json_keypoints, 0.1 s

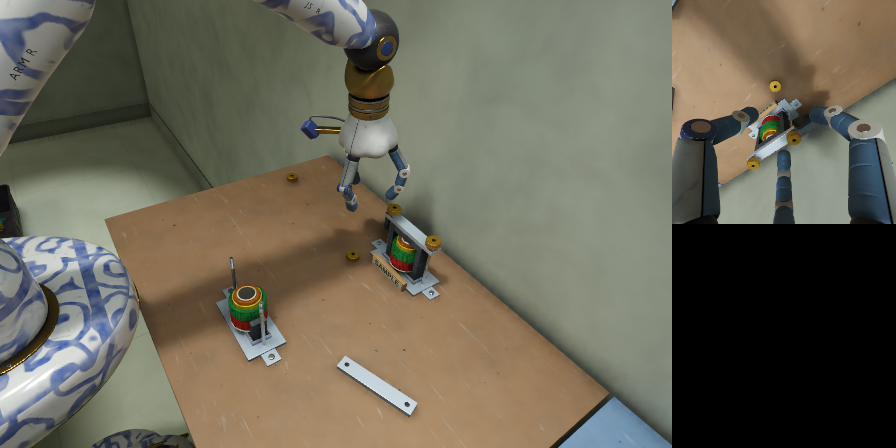R 613 -18 1004, 10 0 -100, 93 36 9, 66, tips 0 -41 146, 35 21 146, -35 20 147. Base. Camera 216 -487 1430, 45 63 -64, 84 -54 6
{"arm": {"points": [601.6, -17.5, 1123.9, 573.3, -33.1, 1000.6, 653.1, -2.1, 1008.4], "thumb": [0.0, -41.0, 146.5], "index": [35.5, 20.5, 146.3], "middle": [-35.5, 20.5, 146.7]}, "base": [0.0, 0.0, 0.000]}

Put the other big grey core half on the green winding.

{"arm": {"points": [654.2, -7.5, 1114.3, 628.2, -17.4, 989.9, 711.2, 2.0, 1000.6], "thumb": [0.0, -40.7, 146.5], "index": [35.8, 20.6, 146.4], "middle": [-35.4, 20.3, 146.7]}, "base": [0.0, -0.1, 0.000]}
